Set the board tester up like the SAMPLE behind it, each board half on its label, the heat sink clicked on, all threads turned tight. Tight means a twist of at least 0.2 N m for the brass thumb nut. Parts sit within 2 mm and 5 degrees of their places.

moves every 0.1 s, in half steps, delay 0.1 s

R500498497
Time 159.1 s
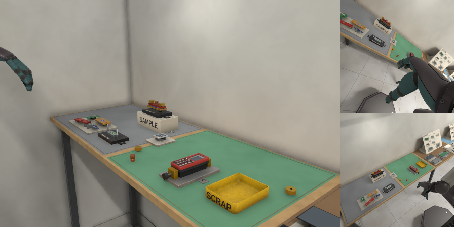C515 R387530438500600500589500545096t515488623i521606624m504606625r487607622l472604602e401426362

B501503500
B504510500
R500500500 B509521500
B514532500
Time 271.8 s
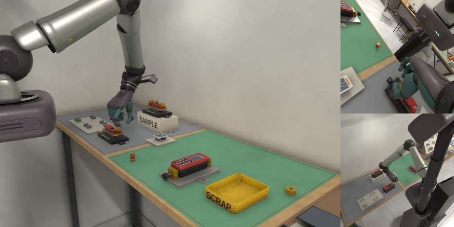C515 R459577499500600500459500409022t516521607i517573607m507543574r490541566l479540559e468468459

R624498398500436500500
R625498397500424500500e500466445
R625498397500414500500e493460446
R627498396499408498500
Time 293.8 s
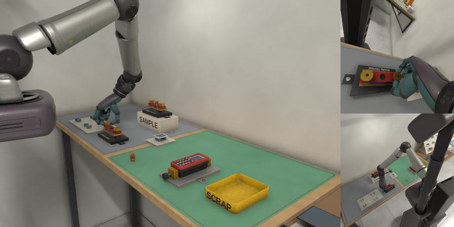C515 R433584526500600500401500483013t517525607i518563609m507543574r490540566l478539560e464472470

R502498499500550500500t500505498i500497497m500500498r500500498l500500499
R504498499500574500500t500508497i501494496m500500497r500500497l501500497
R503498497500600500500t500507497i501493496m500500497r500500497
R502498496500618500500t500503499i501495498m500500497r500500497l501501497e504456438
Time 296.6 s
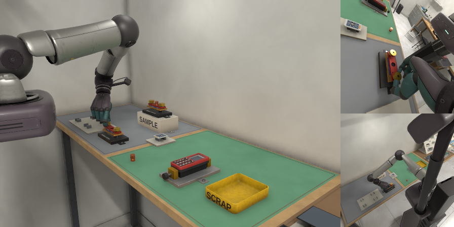C515 R432584525500600501490501401011t517528606i518564608m507545562r490542556l478542551e464493481

R500498500500562500500
Ri501493497r500501499
hold
hold
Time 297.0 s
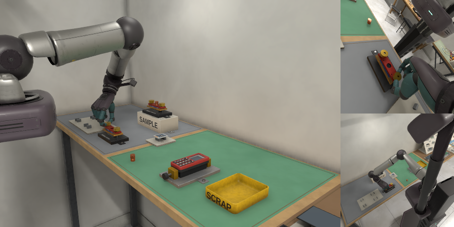C515 R432584525500600500464500407011t517528607i518564608m507545562r490543556l478542551e466494479

hold
R499500498501500502500
R500498497500500500500
hold
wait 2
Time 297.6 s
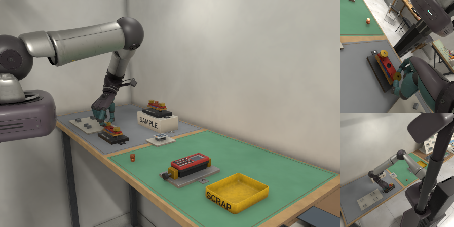C515 R432584525500600499463500407011t517528607i518564608m507545562r490543556l478542551e466494479

Rt500504498
R499500498503498500500t500502499i501497499
R499500498503494500500t500499500i500501500
R499500498503488500500t500497500i500503500
R499500498501472502500t499495501i499505500
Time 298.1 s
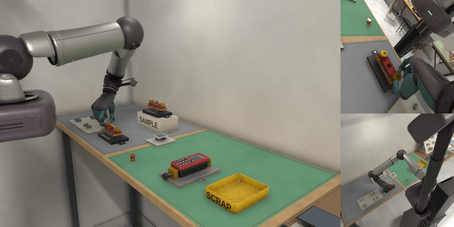C515 R433584525500600500466500406014t517526607i518565608m507545562r490543556l478542551e466494479

R499500498501452502500t499495500i499506499m500499504r500498504l501498502
R499500498501420502500t500497499m500498507r500499504l501498503
R500500497503392500500t501500499i500502500m500499508r500498507l500498506
R500498497502370499500m500500506l500499505
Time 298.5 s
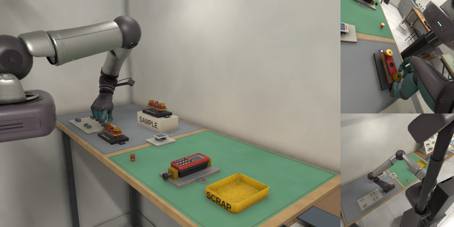C515 R433584525499600501504501400020t517522607i517571607m507543569r490541560l478539555e462492482

R499498496502362499500t500501500m499500505r500500503
R500498497499360498500r500500502l501500502
R502498496499360498500m500500502r500500502
R500496497500358500500e497454481
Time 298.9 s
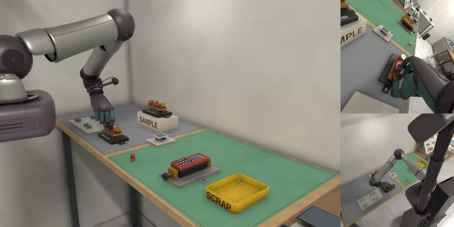C515 R433584525499600500574501433019t517523607i517571608m506543574r490541565l479539559e458485484

R500496497500358500500r500500502l500500501
R502498496500358500500
R503498497502358499500
R502498499502358499500e528446428
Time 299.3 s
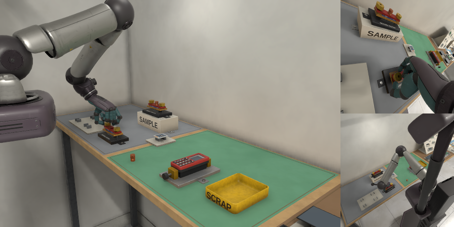C515 R434584525499600500600501508019t517523607i517571608m506543574r490541566l478539560e460477478

R499496498502360499500
R499496498500360500500e538456404
R499496498500360500500
R499498498500358500500
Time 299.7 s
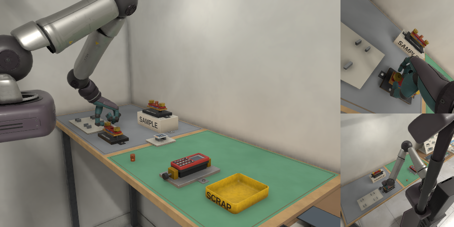C515 R434584525500600499563501577019t517523607i517571608m506543574r490541566l478539560e465468464

R500498500503358500500
R500498500503358500500
R502498499501358502500
R502498499501358502500
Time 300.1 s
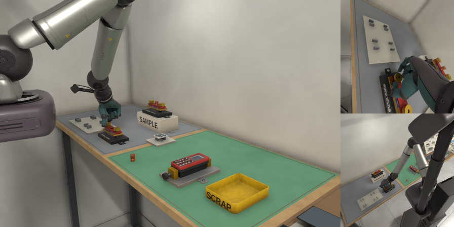C515 R433584526501600499487501599019t517523607i517571608m506543574r490541566l478539560e467462453

R503496497501358502500e494502518
R503498497500360500500
R502496499498360501500
R500498500498360501500
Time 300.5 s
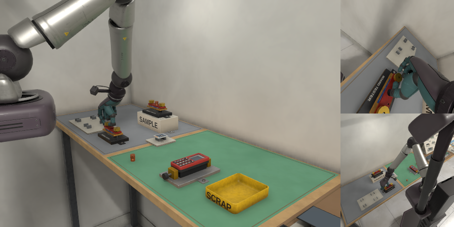C515 R433584526501600500419501559019t517523607i517571608m506543574r490541566l478539560e465464458

R500498500498362501500
R503498500498382501500
R501496502498406501500
R500496500498442501500
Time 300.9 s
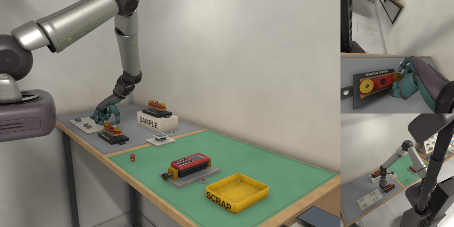C515 R433584526501600501400501492019t517523607i517571608m506543574r490541566l478539560e464471468

hold
R499498498500490500500
hold
hold
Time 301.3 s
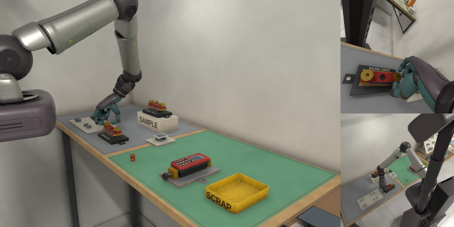C515 R433584526500600500402500479019t517523607i517571608m506543574r490541566l478539560e463472471

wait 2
R502500499500502500500t500505500i500495500
hold
R502498499500506500500t501504500i501495500
R500498497500508500500i501495500
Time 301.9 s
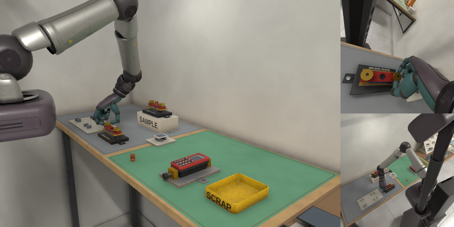C515 R433584526500600500402500480013t517527607i517567608m506543574r490541566l478539560e463473471

R499498498500516500500t500497500i501495500
R500498497500526500500t500500499i500497499r500500499
R500498497500548500500t500504498i500496497m500500497r500500497l501500498
R503498497500572500500t501508497i501493496
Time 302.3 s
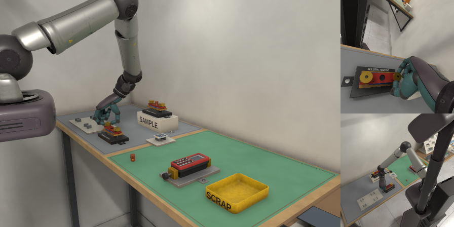C515 R433584526500600500401500487013t517526607i518564608m506543574r490541566l478539560e464472469

R502498499500600500500m500500497r500500497l501500497
R502498499500620500500t501508497i502490496m500500497r500500497
R502498496500632500500m500500497r500500497l501500497
R502498496502634499500m500500497r500500497
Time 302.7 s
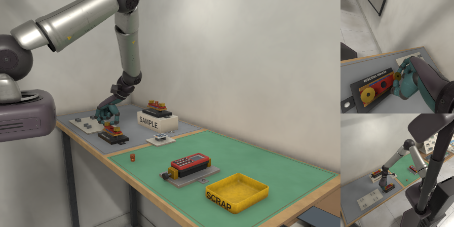C515 R433584526500600499411501545011t518528606i518564608m507544570r490540562l479539556e466465458

R500498494502636499500m500500497r500500497l500500498
R500498494500636500500m500500497l500500498
R500500494500636500500i501491496m500500497r500501497l500501498e514512483
R499500496500636500500
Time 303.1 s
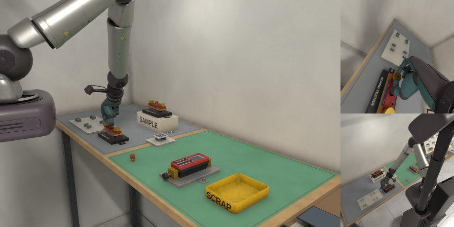C515 R434584526500600499468500595011t517528607i518564608m507544566r490540559l479539553e467462452

R498500494500636500500m500501498l500501499
R498500494499636498500
R496500495499636498500r499501499l500501499e484542588
R496500495499636498500
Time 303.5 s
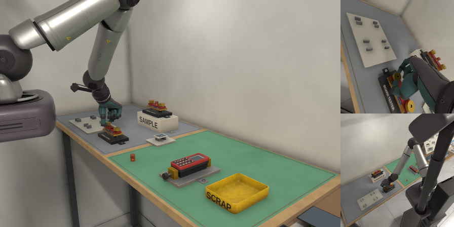C515 R434584525499600500535501594011t517528607i518564608m507544564r490541557l479540552e468467456

R495500497499636498500
R495500497499636498500r500501499l500501499e466554598
R495500497499636498500
R494500500499636498500
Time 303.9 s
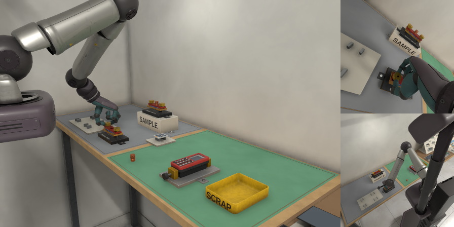C515 R434584525499600500594501533011t517528607i518564608m507545563r490542556l478542551e462476474

R494500500499636498500e477560562
R494500500499638498500
R496500501500638500500
R496500501500638500500
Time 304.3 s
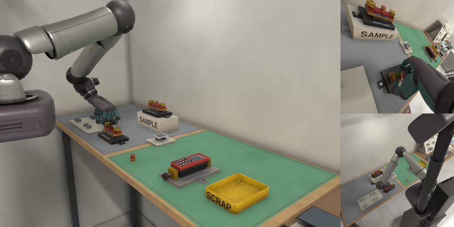C515 R433584525500600500590500457011t517528607i518564608m507545563r490543556l478542551e459485483

R496500501500636500500
R497500503500636500500
R497500503501636502500e528546484
R498500501501634502500
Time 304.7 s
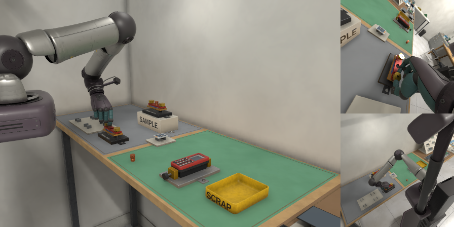C515 R433584525501600500535500406011t517528607i518564608m507545563r490543556l478542551e461492484

R500500503501618502500
R500500503501596502500
R500500500501562502500
R500500500
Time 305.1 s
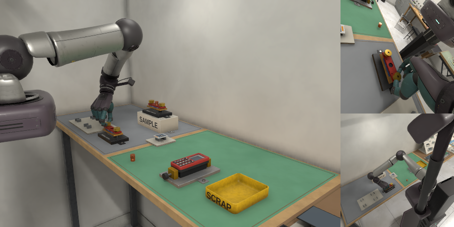C515 R433584525500600500472500404011t517528607i518564608m507545563r490543556l478542551e466496479

hold
hold
hold
R500498497500500500500
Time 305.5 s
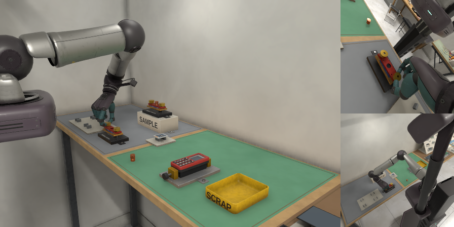C515 R433584525500600500464500407011t517528607i518564608m507545563r490543556l478542551e467496478

hold
hold
hold
R499500498t500507496i501492496
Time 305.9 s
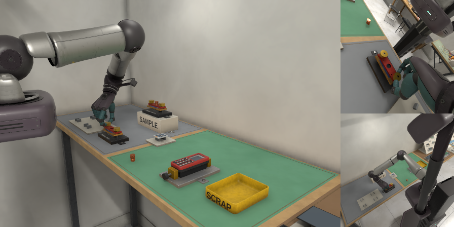C515 R433584525500600499464499407011t517528607i518564608m507545563r490543556l478542551e467496478

R499500498503498500500t500503499i501497499
R499500498503494500500t500499500i500501500
R499500498503488500500t500497500i500503500
R499502498503472500500t499495500i499505500
R500502500503452500500t500495499i499506499m500499504r500500503l500499503
R499502498503420500500t500496499m500500506r500499504
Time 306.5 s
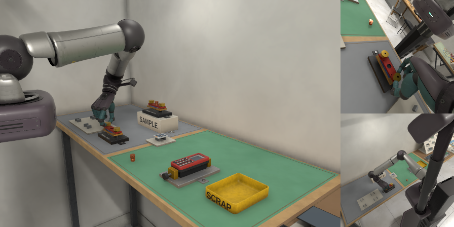C515 R433584525500600500473500404017t516524607i517568609m507545563r490543556l478542551e466496479

R499500498502392499500t501500499m500500506r500498507l501498506
R499498496500370500500m500500506l501499504
R500498497499362498500t500502500m500499505r500500504l500500503
R502498496499360498500r500500502l500500502
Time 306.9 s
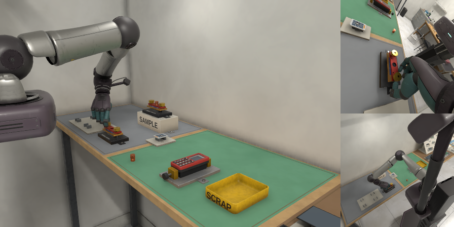C515 R433584525499600501533501405020t517522606i517571608m507544572r490541563l478540557e460491484

R500498497500360500500r500500502e490458495
R500498497500358500500
R503498497500358500500r500500502l501500501
R503498497502358499500
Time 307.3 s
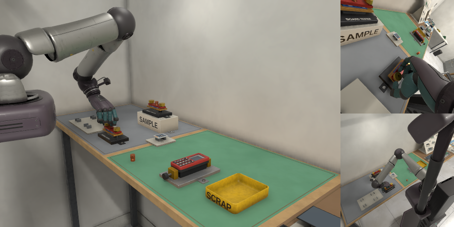C515 R433585525499600500591501458019t517523606i517571608m507543574r490541565l478540558e460483482

R502496499502360499500e523446441
R500496497502360499500l500499501
R499498498500358500500
R499498498500358500500e536452400
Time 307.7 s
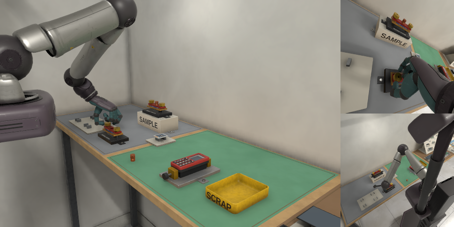C515 R434584525499600500593501537019t517523606i517571608m507543574r490541566l479539559e464474471

R499498498500358500500
R499498498503358500500
R500498500503358500500e516462412
R499498498501358502500
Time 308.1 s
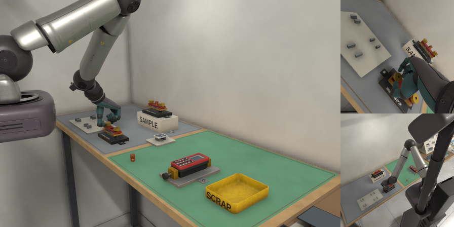C515 R433585526500600499537501593019t517523606i517571608m507543574r490541566l479539560e468466455

R502496499501360502500
R503496500501360502500
R503496500501360502500
R502498499501358502500e493516543
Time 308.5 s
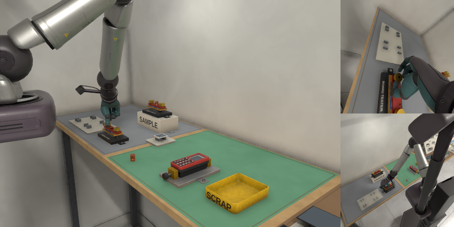C515 R433584526501600500458501591019t517523606i517571608m507543574r490541566l479539560e466462453

R503498497498358501500
R502498499498358501500
R500498500498364501500
R500498500498382501500
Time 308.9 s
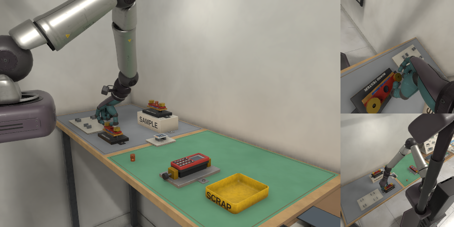C515 R433584526501600500405500532019t517523606i517571608m507543574r490541566l479539560e465468464

R500498500500406500500
R500498500500442500500
hold
hold
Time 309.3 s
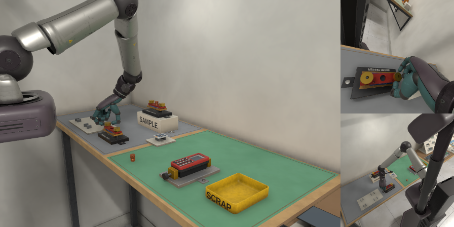C515 R433584526500600500402500481019t517523606i517571608m507543574r490541566l479539560e463472471

R500498500500498500500
R499498498
hold
hold
Rt501505500i501495500
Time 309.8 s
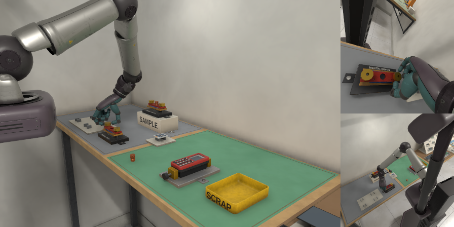C515 R433584526500600500402500479019t517523606i517571608m507543574r490541566l479539560e463473471

R499498498500502500500
R499498498500504500500i501495500
R499498498500508500500t499498500i500495500
R499498498500516500500t499497500i500495500
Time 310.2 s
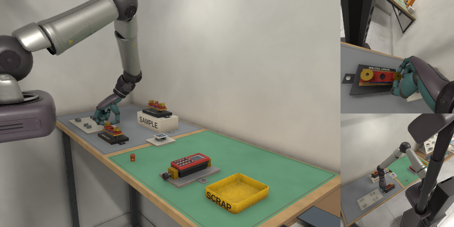C515 R433584526500600500402500481012t517527607i518565608m507543574r490541566l479539560e463473471

R500498497500526500500t500500499i500499499r500500499
R502498499500550500500t501504499i501497498m500500498r500500497l500501498
R503498497500574500500t501508497i501494496m500500497l501500497
R502498496500600500500i501493497m500500497r500500497l501501497e510462444
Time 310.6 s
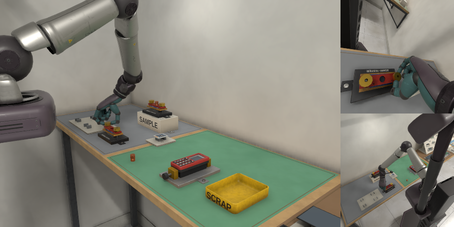C515 R433584526500600500400500505011t517527606i518564607m507543572r490541564l479539558e465470466

R502498496500618500500t501508497i501492497m500500497r500500497l501501497
R502498496500630500500m500500497r500500497
R500498494500636500500m500500497r500500497l500500498
R500500494500638500500m500500497r500500497l500500498
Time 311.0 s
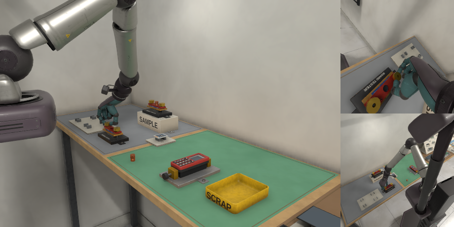C515 R434584526500600499427500568010t517528606i518564607m507543568r490541561l479540555e466463456

R499500496500638500500m500500497l500500498
R498500494500636500500m500500497r500501497l500501498e523520475
R498500494502636499500
R498500494499636498500m500501498l500501498
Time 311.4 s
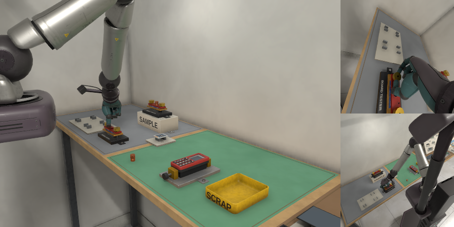C515 R434584526499600500496500600010t517528606i518564607m507543565r490541557l478541552e469465451

R496500495499636498500
R496500495499636498500r500501499e486546591
R495500497499636498500
R495500497499638498500
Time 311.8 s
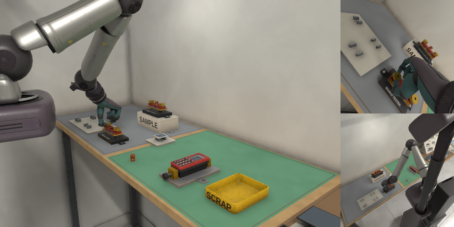C515 R434584525499600500567501574011t516528607i518564607m507544563r490542556l478541551e468472462

R495500497499638498500e464554600
R493500498499638498500
R493500498499636498500e472564575
R494500500499636498500
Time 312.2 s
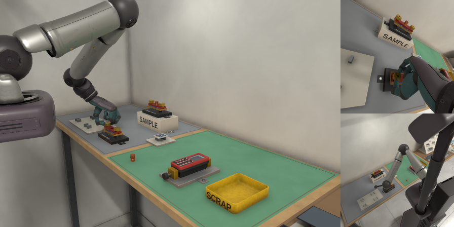C515 R433584525499600501600501505011t516528607i518564607m507544563r490542556l478541551e462480477

R494500500499636498500
R496500501500638500500
R496500501500638500500
R496500501498638501500e508558512
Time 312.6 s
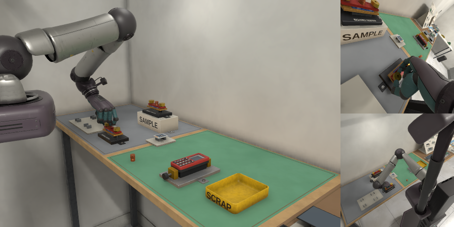C515 R433584525500600501574500433011t516528606i518564608m507544563r490542556l478541551e460489484

R497500503498638501500
R498500501498638501500
R498500501500634500500
R498500501500618500500
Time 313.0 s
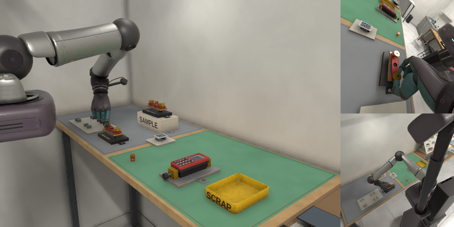C515 R432584525500600500506500400011t517528606i518564608m507544563r490542556l478541551e464496482

R500500500500594500500
R500500500501560502500
hold
hold
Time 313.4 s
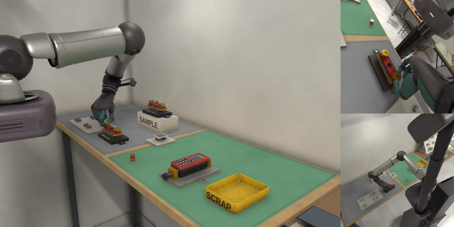C515 R432584526500600500465500406011t517528606i518564608m507544563r490542556l478541551e467498478

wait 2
Rt501505497i501493497m500501499
Rt500502499i500498499m500500499
R500500497502496499500t500499500i500501500m500499500
R500500497502488499500t500496500i500503500m500499501
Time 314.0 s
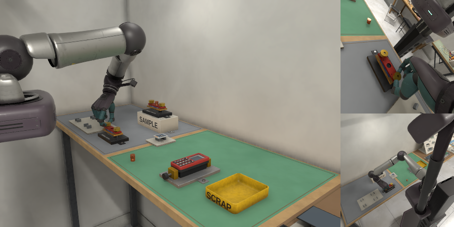C515 R433584526500600500464500407011t516528607i517565608m507544563r490542556l478541551e468498478

R499500496500472500500t500494501i500505500
R497500497500454500500t500495500i499506500m500500505r500500503l500500503
R497500497501420502500t500498500i499504500m500500506r500499504l500499503
R500500497503390500500m500500506r500498507l501498506e472482529
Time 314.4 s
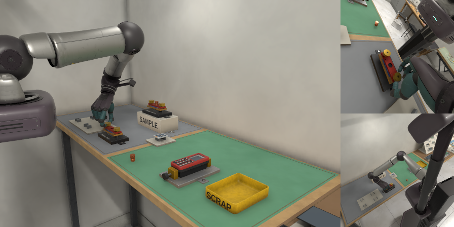C515 R433585525500600500487500401020t516522607i517571608m507544567r490542559l478541553e465497480

R499498496500370500500m500500506l500499503
R500498494499362498500i500499500r500499505l500500503
R500496497499360498500m500500503r500500502l500500502
R502498496500358500500r500500502
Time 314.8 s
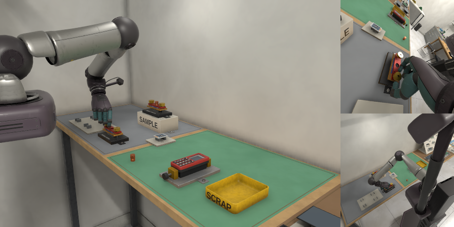C515 R433585525500600500559500420019t516523607i517570608m507544573r490540565l478540557e461492484

R500496497500358500500l501499502e501450480
R502498496500358500500t501501500
R502498496502360499500
R502498499502360499500
